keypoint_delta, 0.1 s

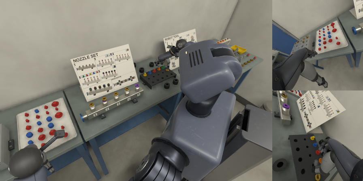R 205 646 919, 0 100 0, -97 0 25, 21, tips 16 22 106, 17 72 107, 7 43 74, -10 40 66, -21 39 59. L -360 593 208, 0 100 0, 83 0 -56, 96, tips 15 12 123, 21 -106 124, 4 -106 125, -13 -107 122, -28 -104 102. Base. Camera 761, 1 70 71, 100 -1 0

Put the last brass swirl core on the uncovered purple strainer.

R536520534505500499496500501t500500500i500500501m500500500r500500500l499500499 L500500500 B500500500
